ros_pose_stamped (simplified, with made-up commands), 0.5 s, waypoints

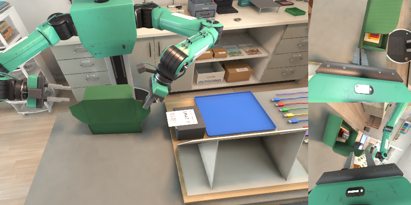R 602 -163 213, -10 91 -41, -51 31 80, 34. L 679 126 160, 2 -51 -86, -99 12 -10, 3. Base. Camera 1164 92 659, -70 9 -71, 18 98 -5
right_pose: {position: {x: 0.6018, y: -0.1627, z: 0.2130}, orientation: {x: -0.248, y: 0.803, z: 0.533, w: 0.102}}
right_gripper: {position: 0.0338}
left_pose: {position: {x: 0.6787, y: 0.1258, z: 0.1604}, orientation: {x: 0.629, y: -0.730, z: 0.210, w: 0.165}}
left_gripper: {position: 0.0026}
base: {forward: 0.0000, left: 0.0000, turn_left: 0.000}

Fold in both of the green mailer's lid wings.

right_pose: {position: {x: 0.6067, y: -0.1799, z: 0.2230}, orientation: {x: -0.544, y: 0.770, z: 0.274, w: 0.191}}
left_pose: {position: {x: 0.6774, y: 0.1258, z: 0.1562}, orientation: {x: 0.630, y: -0.732, z: 0.201, w: 0.164}}
left_gripper: {position: 0.0039}
base: {forward: 0.0000, left: 0.0003, turn_left: 0.000}
